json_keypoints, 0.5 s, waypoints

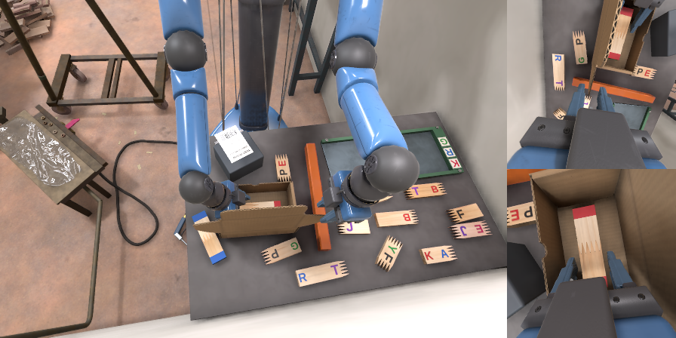R 624 -25 897, -5 50 -87, 99 11 0, 58. L 674 161 1067, 2 -19 -98, -99 -12 0, 26. Base. Camera 855 -21 1662, -43 2 -90, -3 100 3
{"right": {"points": [630.6, -84.6, 1001.2, 585.5, -29.0, 897.4, 662.8, -20.6, 897.4]}, "left": {"points": [670.9, 183.5, 1184.8, 651.0, 158.2, 1067.0, 696.7, 163.9, 1067.0]}, "base": [0.0, 0.0, 0.000]}

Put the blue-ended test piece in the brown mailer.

{"right": {"points": [629.5, -89.4, 1071.2, 588.6, -32.9, 966.9, 661.2, -27.6, 966.7]}, "left": {"points": [671.3, 183.5, 1184.6, 651.3, 158.2, 1066.7, 697.0, 163.9, 1066.7]}, "base": [0.0, 0.1, -0.001]}
